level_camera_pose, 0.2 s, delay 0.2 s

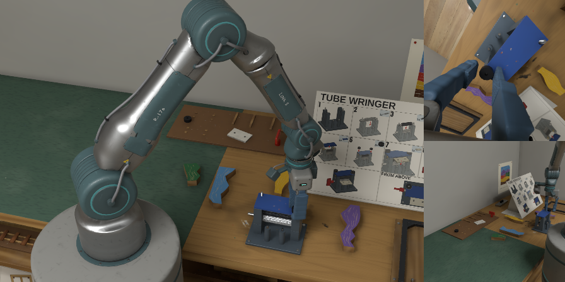R 182 1116 1146, 0 100 0, -8 0 100, 33. Base. Camera 1238, -2 62 79, 100 3 0
R546779537500600500492500600033 B500500500

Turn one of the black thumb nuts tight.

R543779535500600500416500554033
